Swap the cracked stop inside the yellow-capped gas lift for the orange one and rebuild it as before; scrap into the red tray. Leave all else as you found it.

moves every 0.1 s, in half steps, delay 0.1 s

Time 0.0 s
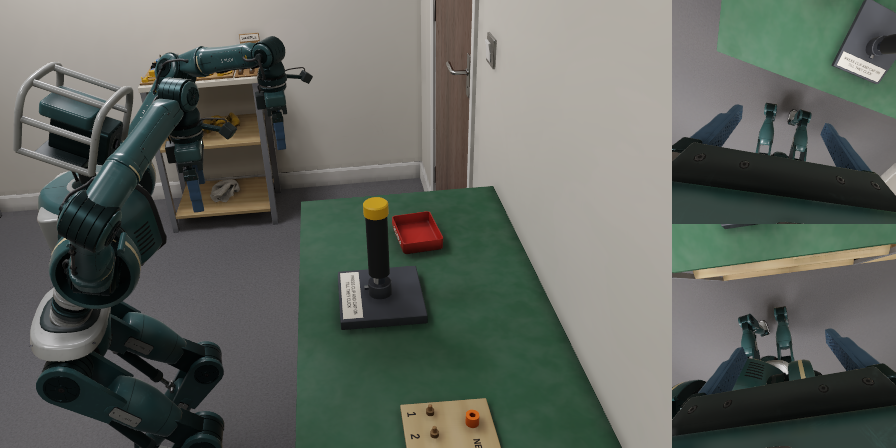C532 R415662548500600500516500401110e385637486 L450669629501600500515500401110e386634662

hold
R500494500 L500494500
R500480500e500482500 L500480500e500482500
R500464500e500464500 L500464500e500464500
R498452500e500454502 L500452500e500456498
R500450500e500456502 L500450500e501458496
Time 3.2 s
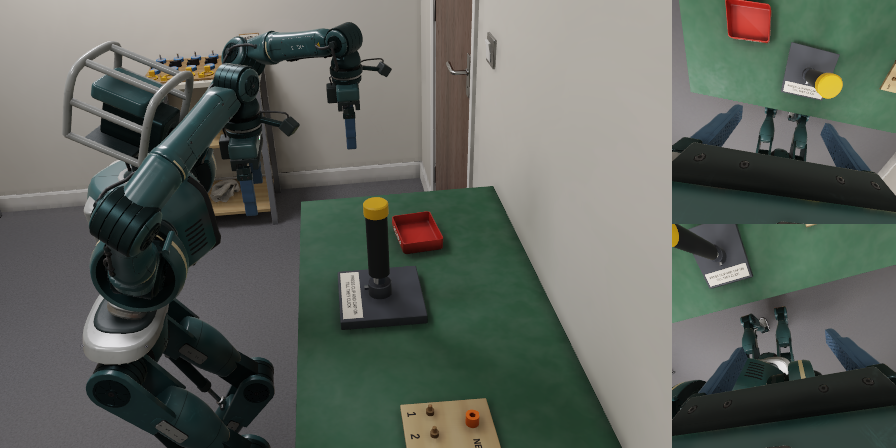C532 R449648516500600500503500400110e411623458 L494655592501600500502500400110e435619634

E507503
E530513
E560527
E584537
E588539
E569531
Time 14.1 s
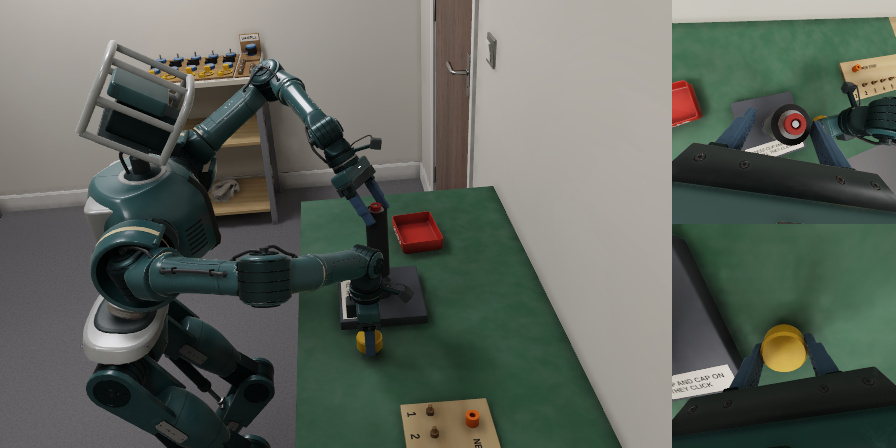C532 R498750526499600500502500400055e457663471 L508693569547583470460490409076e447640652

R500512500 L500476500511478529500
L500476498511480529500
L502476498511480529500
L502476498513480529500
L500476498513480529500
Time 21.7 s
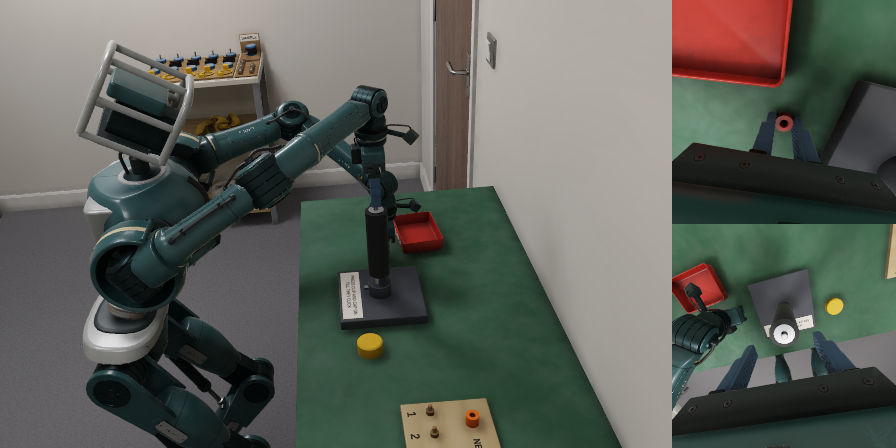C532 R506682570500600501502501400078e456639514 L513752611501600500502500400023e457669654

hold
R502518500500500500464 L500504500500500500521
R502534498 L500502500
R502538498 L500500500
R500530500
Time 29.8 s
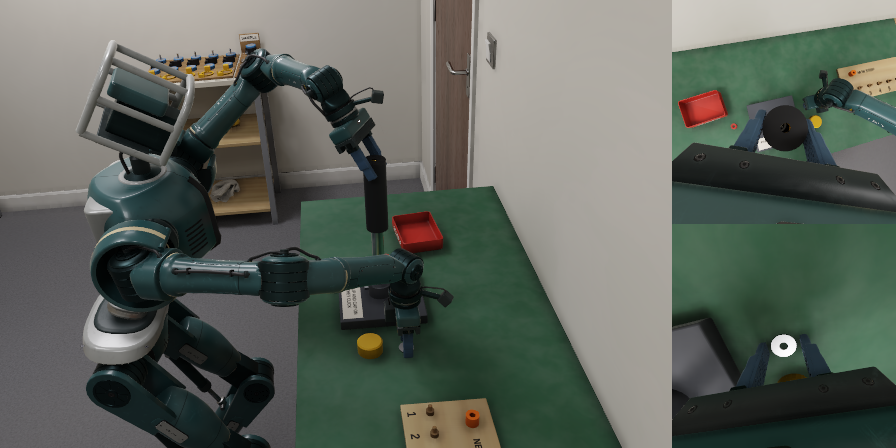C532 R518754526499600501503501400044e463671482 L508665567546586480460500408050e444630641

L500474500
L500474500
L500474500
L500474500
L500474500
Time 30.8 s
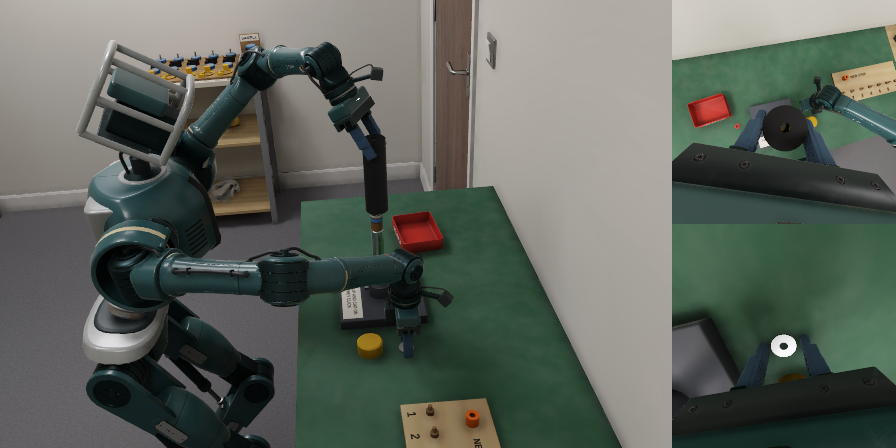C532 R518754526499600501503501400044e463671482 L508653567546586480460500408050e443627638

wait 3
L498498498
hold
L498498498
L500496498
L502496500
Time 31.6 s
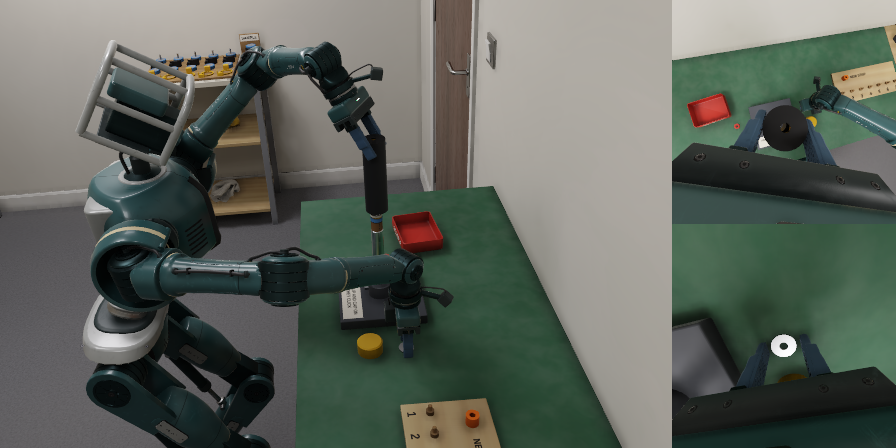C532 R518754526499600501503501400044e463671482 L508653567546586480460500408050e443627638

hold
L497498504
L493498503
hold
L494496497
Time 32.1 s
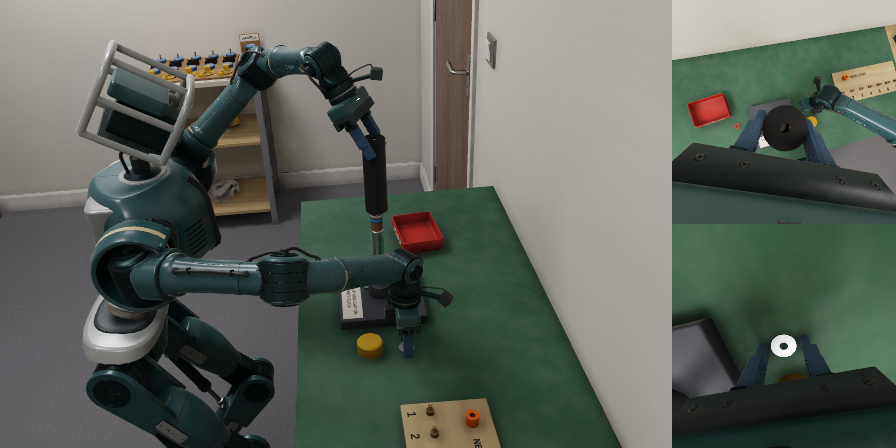C532 R518754526499600501503501400044e463671482 L508653567546586480460500408050e443627638

L497496495
L499498494
L501498496
L502498498
L504496501
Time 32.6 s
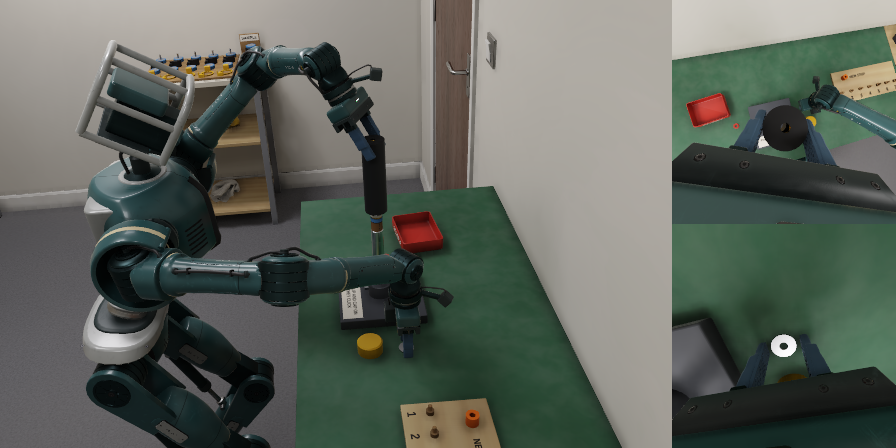C532 R518754526499600501503501400044e463671482 L508653566546586480460500408050e443627637

L504496503
L501498504
L499498506
L497498506
L495496503
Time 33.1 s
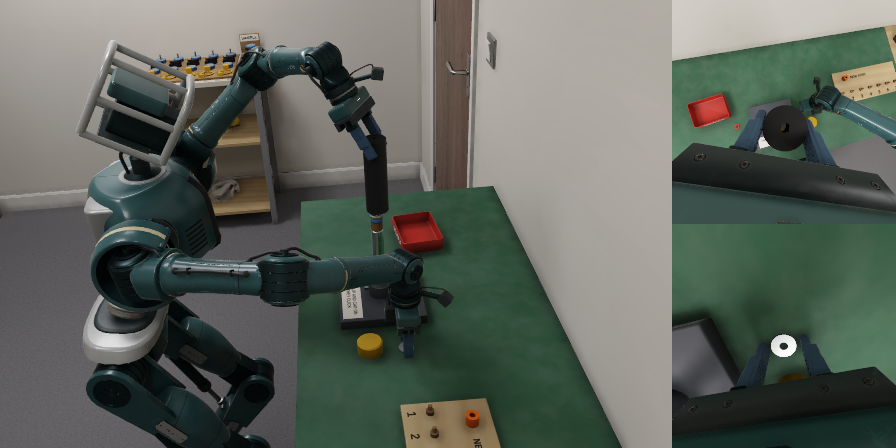C532 R518754526499600501503501400044e463671482 L509653567546586480460500408050e443627638

L494496499
L494496497
L495498495
L499498496
L501496496
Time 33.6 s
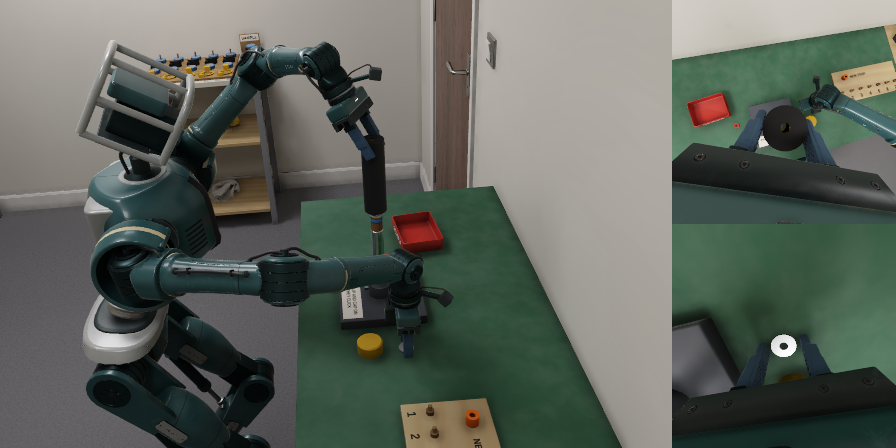C532 R518754526499600501503501400044e463671482 L508653567546586480460500408050e442627638

L505496497
L504498499
L502498502
L497498506
hold
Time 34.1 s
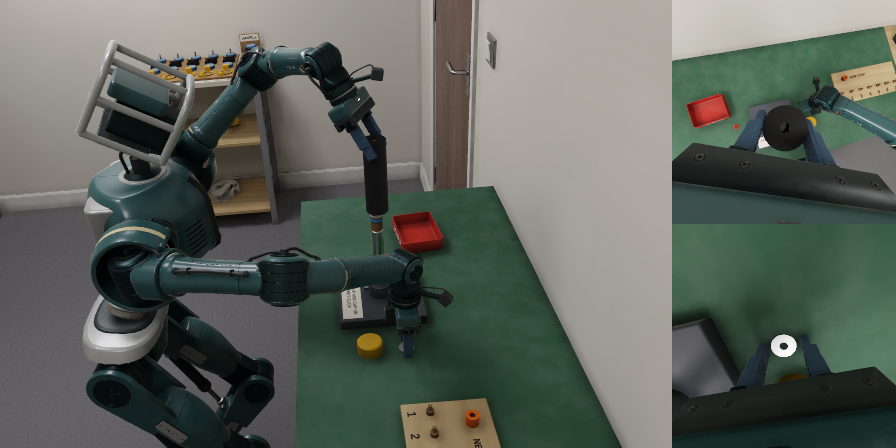C532 R518754526499600501503501400044e463671482 L508653567546586480460500408050e443627637

hold
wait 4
L500496502
hold
L502498502
L504498501
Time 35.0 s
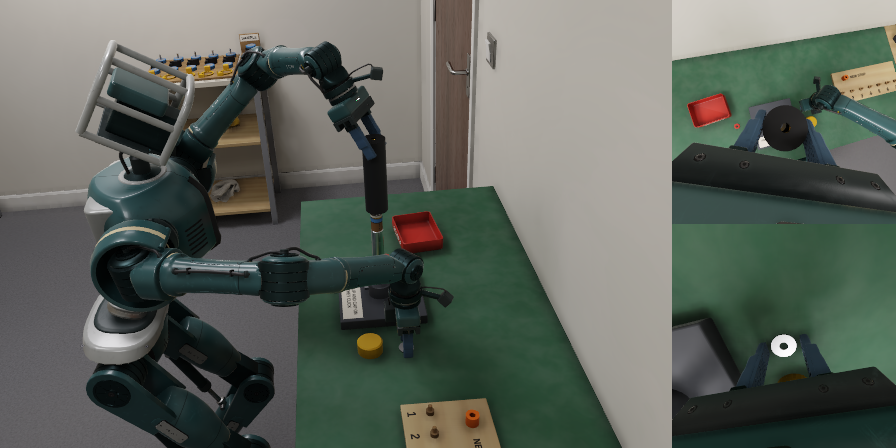C532 R518754526499600501503501400044e463671482 L508653567546586480460500408050e443627638

L502498502
L497498504
L493496503
L494496501
L494496497
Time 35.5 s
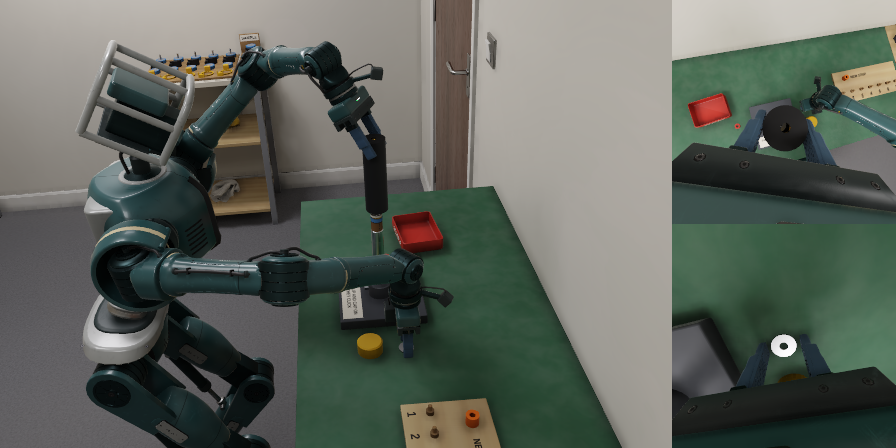C532 R518754526499600501503501400044e463671482 L508653568546586480460500408050e443628638

L497496495
L499496496
L501498496
L503498496
L504498499e497496495
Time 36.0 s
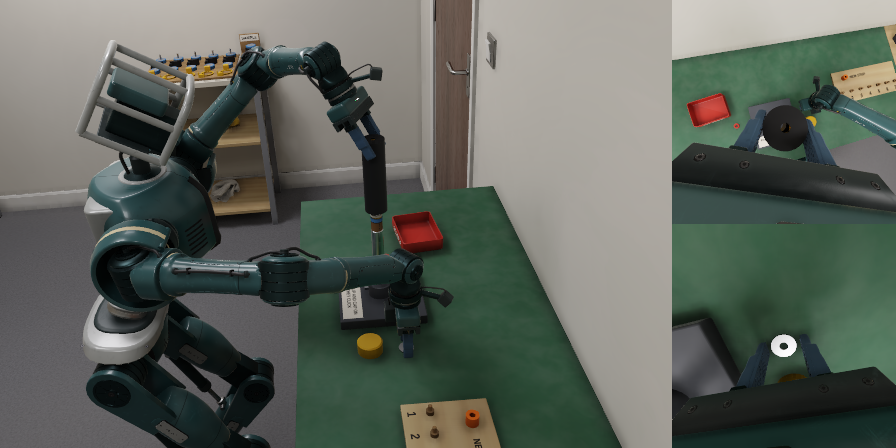C532 R518754526499600501503501400044e463671482 L508653567546586480460500408050e443627638

L504498503
L501496506
L499496506
L497498506
L495498503
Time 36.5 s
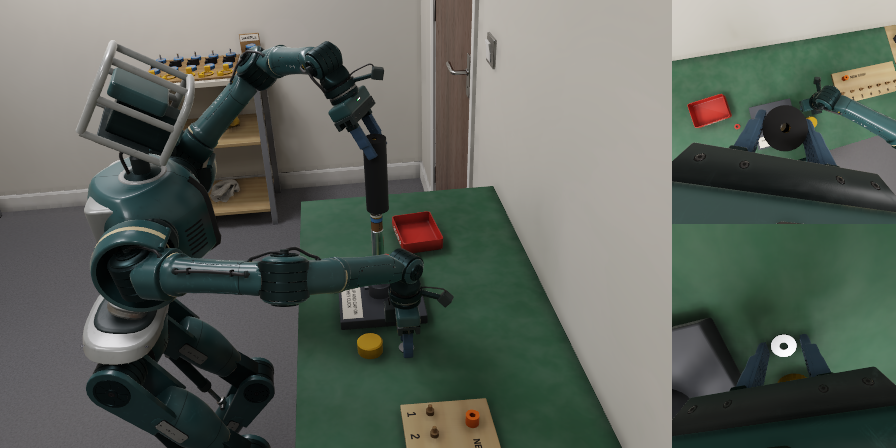C532 R518754526499600501503501400044e463671482 L509653567546586480460500408050e442627638

L494496501
L494496497
L497496495
L499498494
L501498494
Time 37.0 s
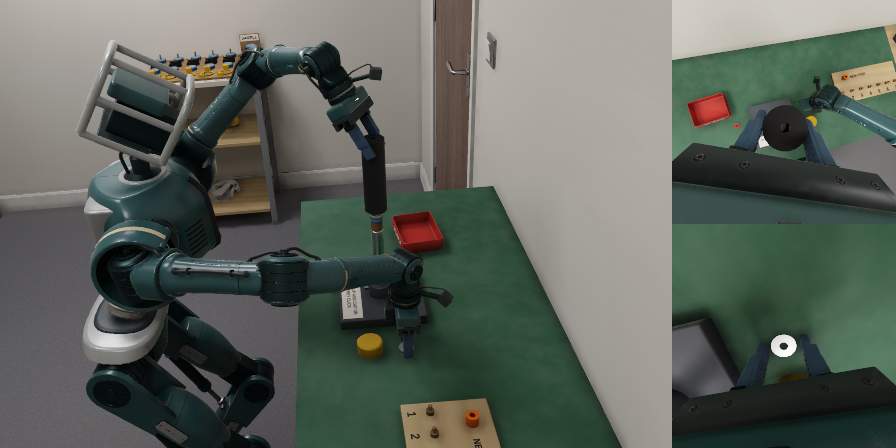C532 R518754526499600501503501400044e463671482 L508653567546586480460500408050e442627638

L503498496
L504496501
L501496504
L497498504
L497498504
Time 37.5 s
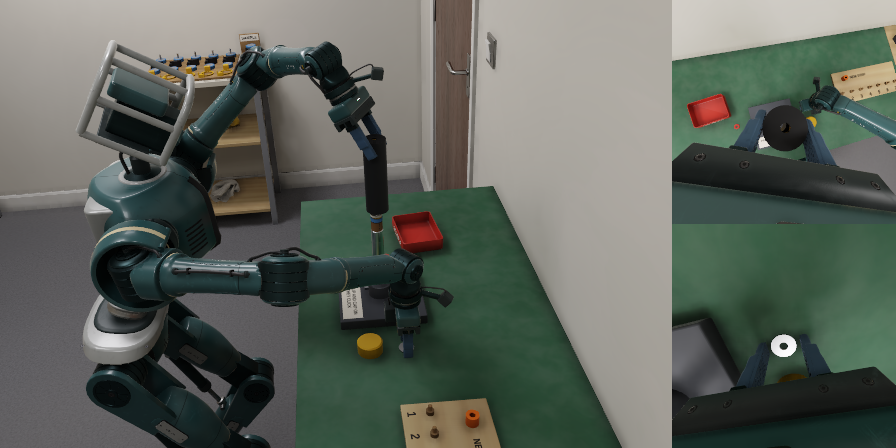C532 R518754526499600501503501400044e463671482 L508653567546586480460500408050e442627637

hold
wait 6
L500498500
L502498500
hold
L497496504
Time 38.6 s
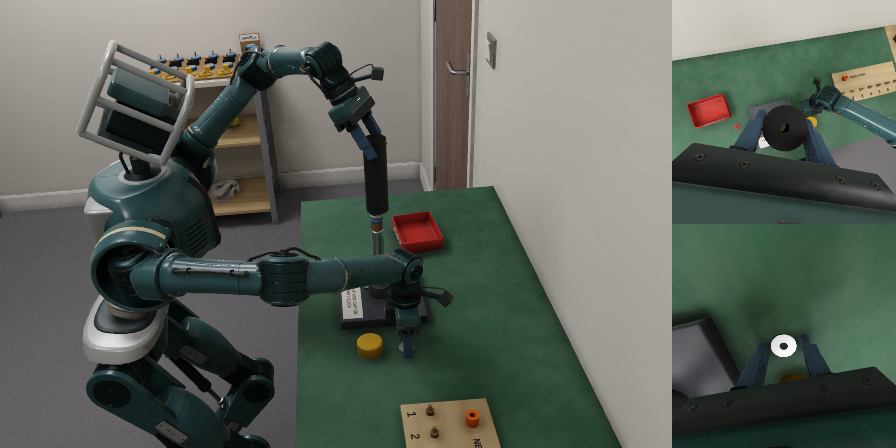C532 R518754526499600501503501400044e463671482 L509653567546586480460500408050e443627638

L493496503
L494496501
L494496497
L497496495
L499498496
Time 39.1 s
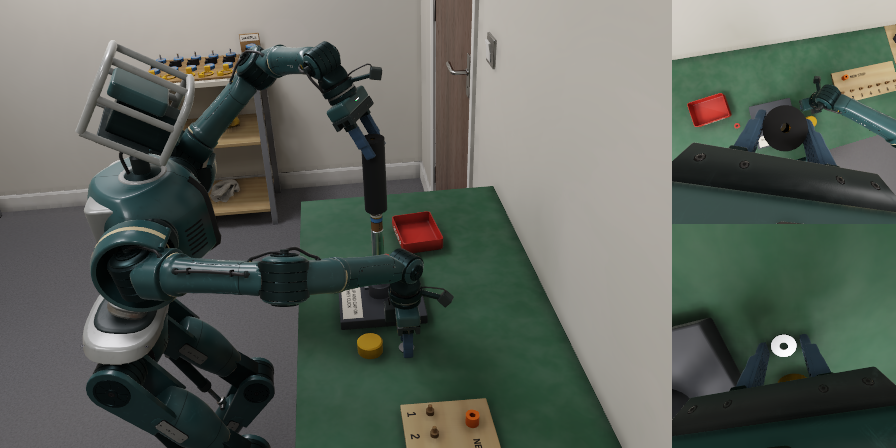C532 R518754526499600501503501400044e463671482 L508653567546586480460500408050e442627638

L501498496
L503498496
L504498499
L504498503
L503496507
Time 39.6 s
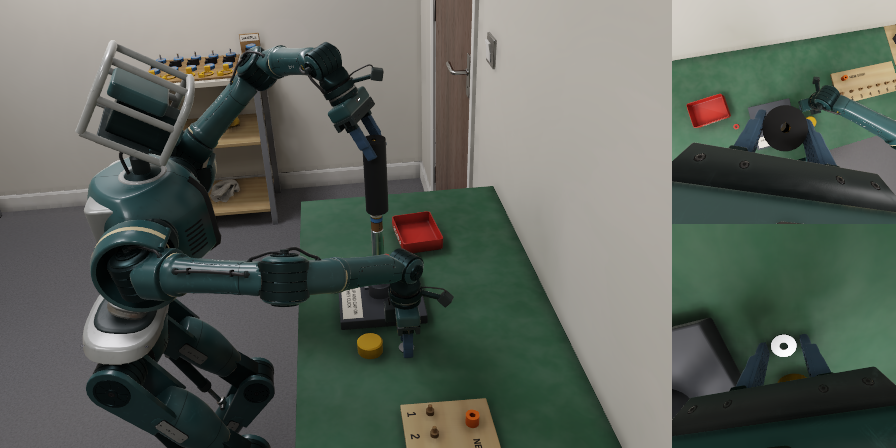C532 R518754526499600501503501400044e463671482 L509653566546586480460500408050e443627637

L499496506
L495498505
L493498503
L494496501
L494496497
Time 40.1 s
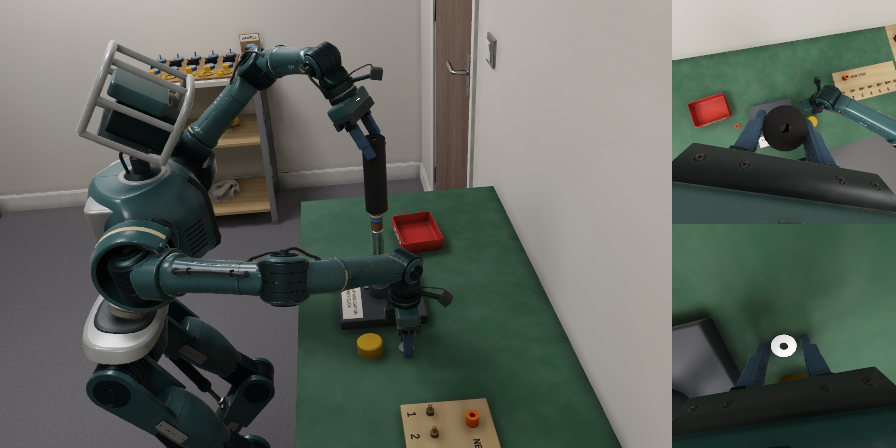C532 R518754526499600501503501400044e463671482 L508653568546586480460500408050e442627638

L497496495
L499498494
L501498494
L505498497
L504496501
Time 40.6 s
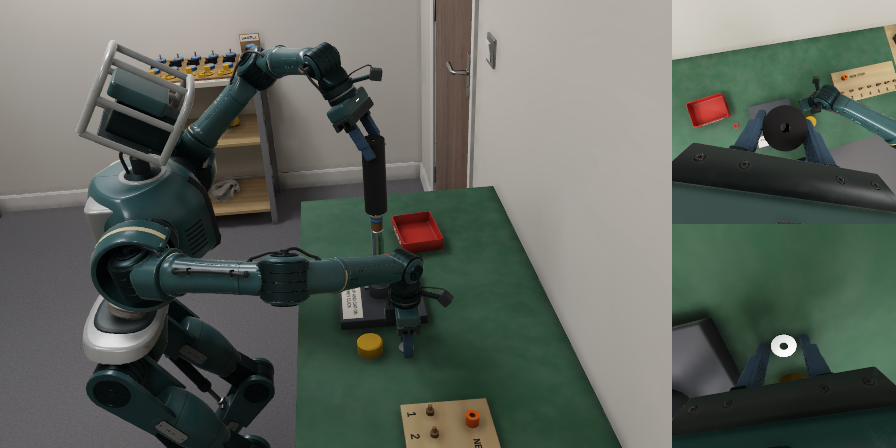C532 R518754526499600501503501400044e463671482 L508653566546586480460500408050e442627637

L501496504
L497498504
hold
L498496502
hold
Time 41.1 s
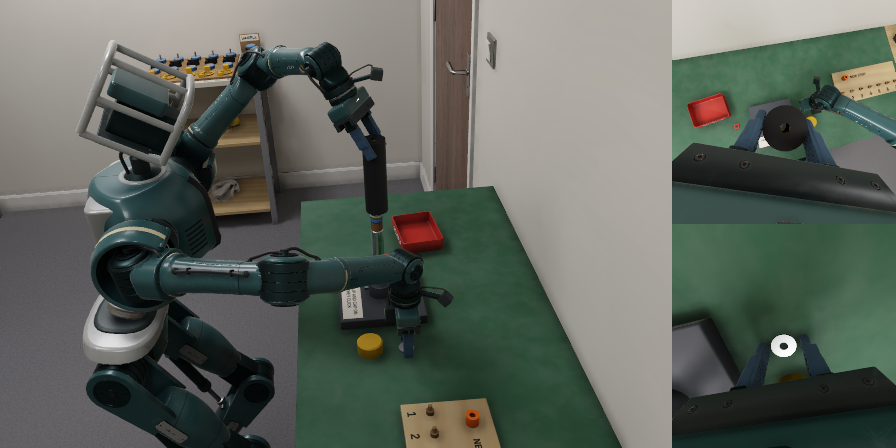C532 R518754526499600501503501400044e463671482 L508653567546586480460500408050e443627637

hold
hold
R500476500 L500472500
R500450502 L497450506
R497426504 L484452534
R496414509e492452500 L473472568e470490560
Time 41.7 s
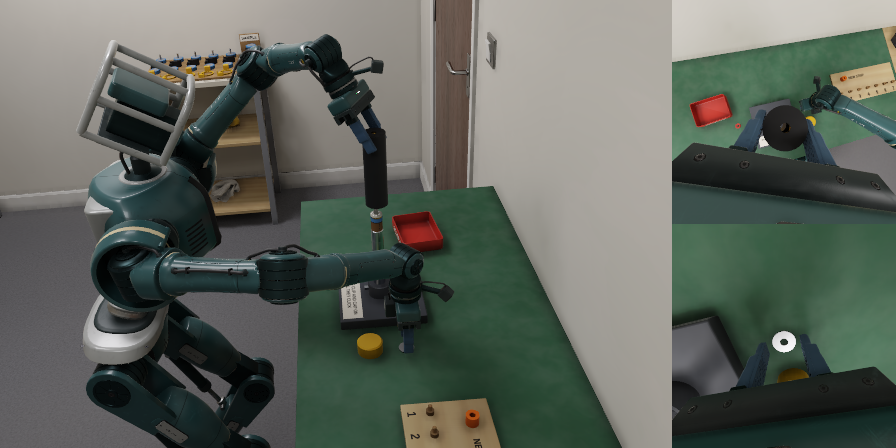C532 R518749526500600501503501400044e462668481 L508648567546587480460500408050e442626636

R497406516 L466490593e464500585
R494402519 L463500601e462510593
R494402521 L464522595e462522593
R494400521500502500500 L466544585e465532589
R494398521 L473572566e473542578
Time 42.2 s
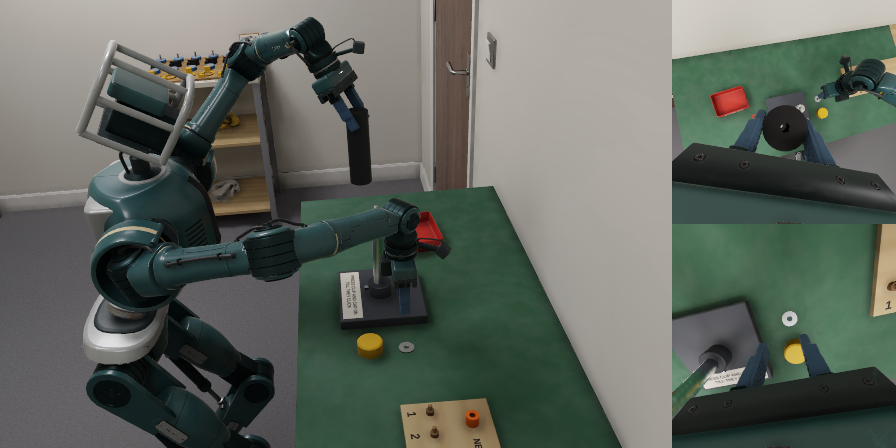C532 R517723530500600501503501400044e459656482 L500647590547586480460500408050e433628657

R494398521 L481592545e482544564
R494402523 L487604528e491544549
R492402529 L488604522e494542542
R488412544 L488602520e495542536
R483424560 L490604521e494540531
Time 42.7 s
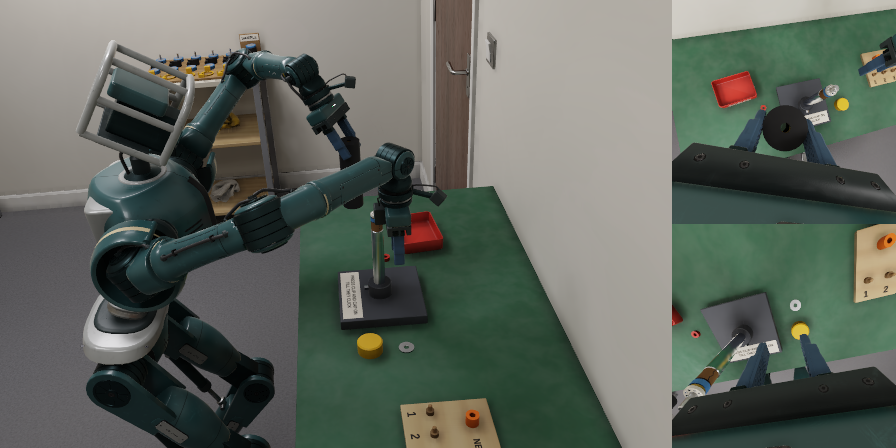C532 R515696537500600501503501400044e456644489 L495671602547586480460501408050e428639674

R479448579 L490606521e494542529
R475470589 L490604521e497542526
R474486593 L490604519e500540520
R475496591 L491602515500500502500e503538517
R480502576 L492584509e506532509
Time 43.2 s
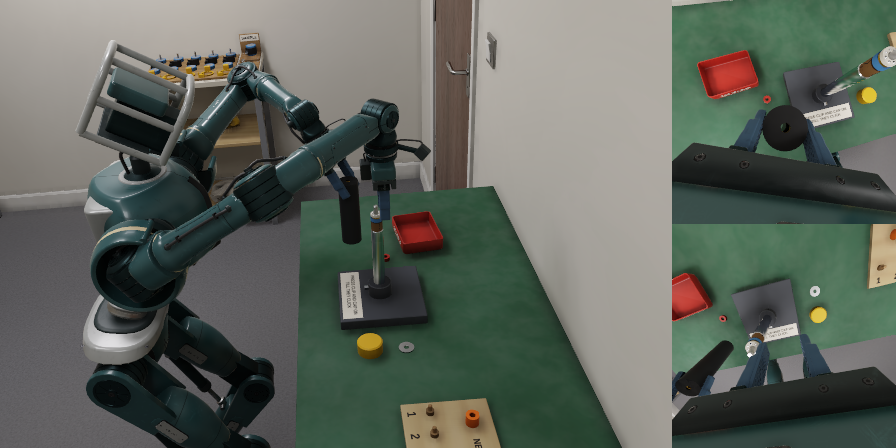C532 R509683557499600501503501400044e456639505 L493701608547586480460501408050e427651682

R486502552 L495564503e507522503
R493500525 L498542502
L498526500
hold
L498502500
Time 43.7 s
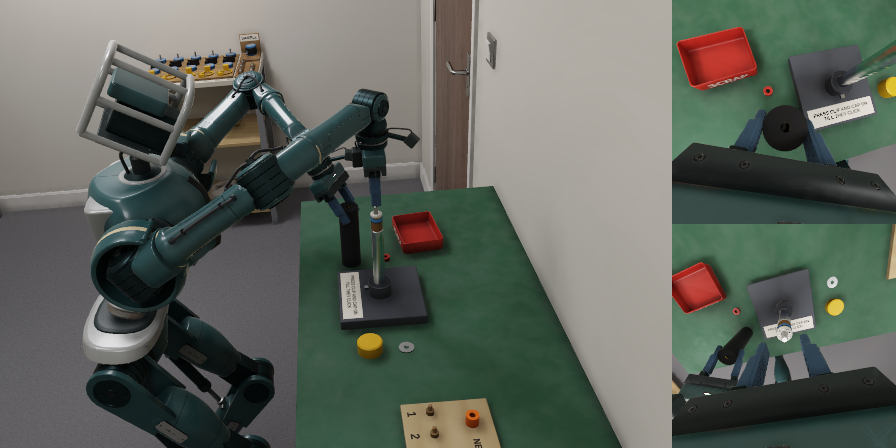C532 R506684570499600501503501400044e456640514 L493717609547586480460500408050e429657683

R500500500
hold
R500502500 L498504500500500502526
R500516500 L500502500
R500532500
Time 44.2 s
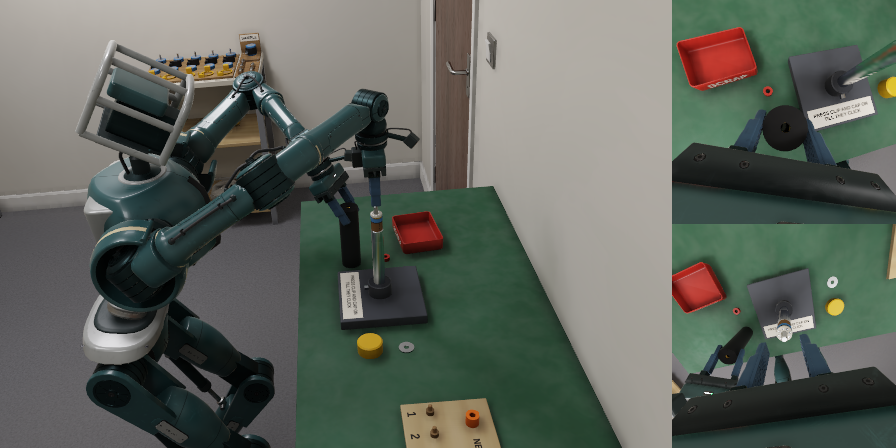C532 R506684570499600501503501400044e456640514 L492718609547586480460500408053e429657684

R500542500 L500498500
R500544500
R500540498
R500532498
R500520500
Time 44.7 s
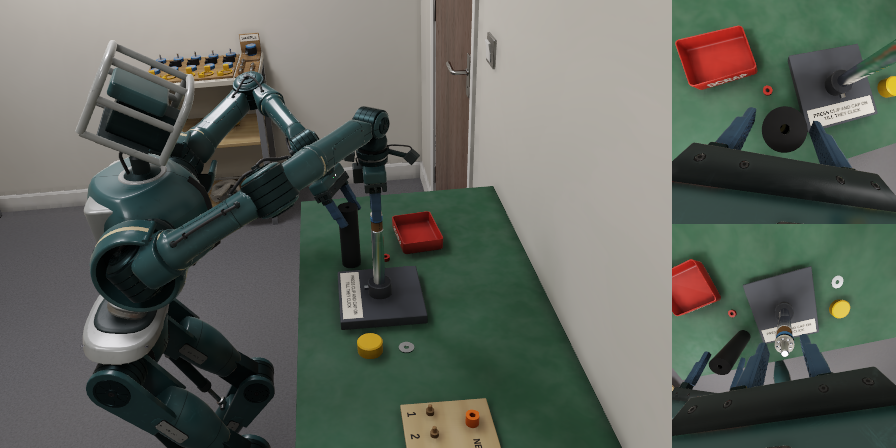C532 R506694570499600501503501400044e458643511 L492718609546586480460500408076e429657683

hold
hold
hold
R500500500500500500460
R500500500500500500460
R500500500500500500461
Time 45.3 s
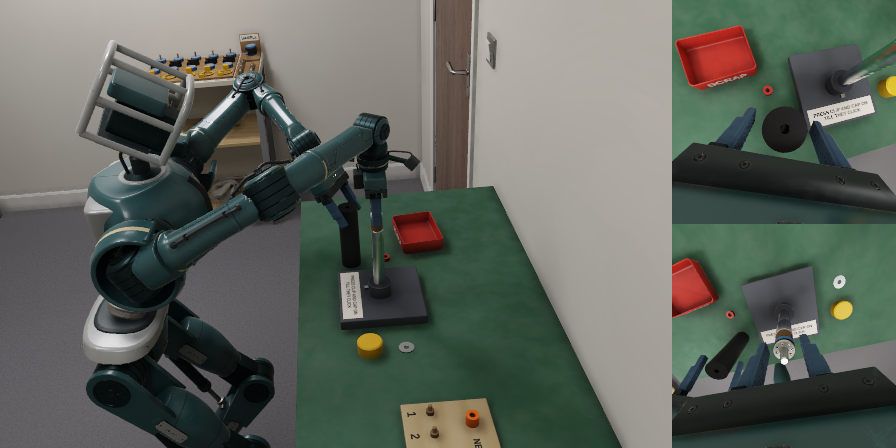C532 R506696570499600501503501400039e458644510 L492717609546586480460500408076e429657683

hold
hold
hold
R500490500
R500474500
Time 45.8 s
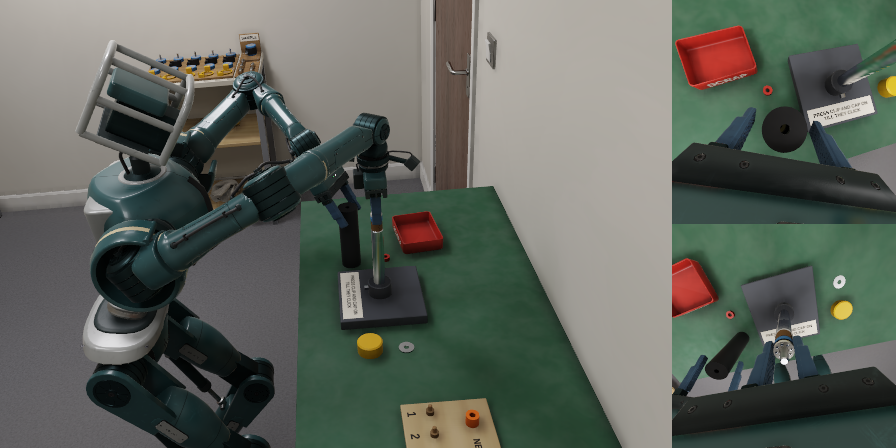C532 R506696569499600501502501400026e458644510 L492718609546586480460500408076e429657683

R500462500
R500458502
R496460497 L495488503
R492464488 L484468507
R481474470 L478446506
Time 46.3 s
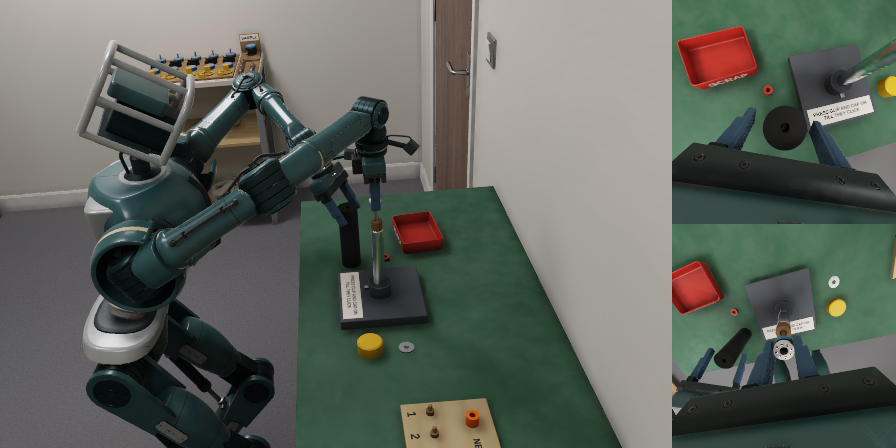C532 R505686569499600501503501400026e457641512 L491716609546586480460500408076e428657684

R465488449e482470435 L482428501502500502500
R456498433 L494418489503500507500
R454502428 L511414474504500509500e519448465
R454510428 L525416464506500509500e532442449
R454524430 L530418457506500509500e538446440
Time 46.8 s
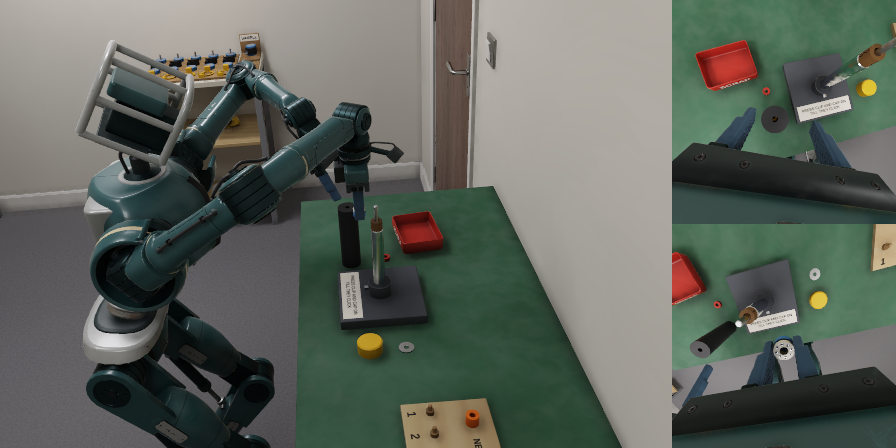C532 R495684553500600501503501400026e452635494 L490695606542589482460500408076e426649682

R457540437 L532424447504500509500e541452432
R464558442 L535434433502500509500e543456423
R470576452500500502500 L537452422503500507500e546464415
R478586465 L539470414e547474413
R480590474 L537484409e545482413
